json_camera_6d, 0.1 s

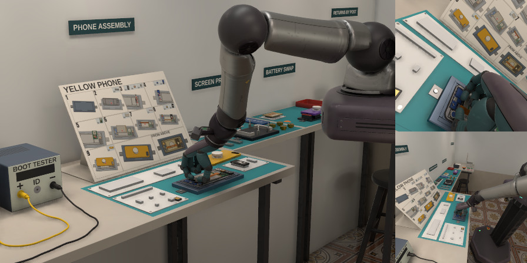R -4 140 1572, 1 97 24, -72 -16 68, 6, tips 17 32 107, 18 62 108, 6 43 74, -10 40 66, -22 39 60. Camera 525, 0 -97 -24
{"arm": {"position": [-0.004, 0.140, 1.572], "rotation": [-0.696, 0.175, -0.696, -0.718, -0.160, 0.678], "gripper": 0.006, "thumb": [0.017, 0.032, 0.107], "index": [0.018, 0.062, 0.108], "middle": [0.006, 0.043, 0.074], "ring": [-0.010, 0.040, 0.066], "little": [-0.022, 0.039, 0.060]}}

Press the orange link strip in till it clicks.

{"arm": {"position": [-0.002, 0.139, 1.571], "rotation": [-0.695, 0.176, -0.697, -0.719, -0.159, 0.677], "gripper": 0.014, "thumb": [0.018, 0.025, 0.109], "index": [0.017, 0.065, 0.108], "middle": [0.006, 0.043, 0.075], "ring": [-0.010, 0.040, 0.067], "little": [-0.021, 0.039, 0.059]}}
